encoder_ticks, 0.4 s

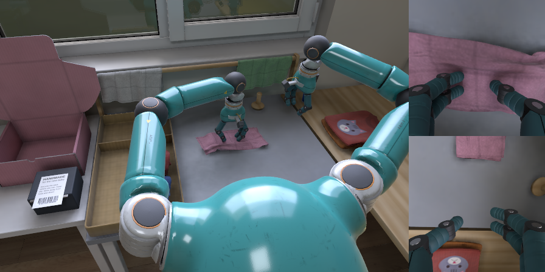R joints 131 91 -73 105 103 -97 37, 526 -305 140, 14 -1 -99, 98 16 13, 39, tips 0 -29 145, 12 27 147, -12 27 147. L joints 132 28 -80 73 -81 89 165, 544 -78 18, 0 0 -100, -4 100 0, 37, tips 0 27 145, 12 -27 147, -12 -27 147. Torso joints 262. Base. Camera -224 179 721, 74 -15 -65, -20 -98 0
3540,3080,1215,3248,3224,944,2466,39,0,-29,145,12,27,147,-12,27,147,3548,2367,1133,2873,1121,3063,3930,37,0,27,145,12,-27,147,-12,-27,147,262,0,0,2048

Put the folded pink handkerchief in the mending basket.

3539,3079,1215,3247,3223,945,2465,39,0,-28,145,12,27,147,-12,27,147,3541,2364,1129,2873,1116,3056,3930,37,0,28,145,12,-26,147,-12,-25,146,262,0,0,2048
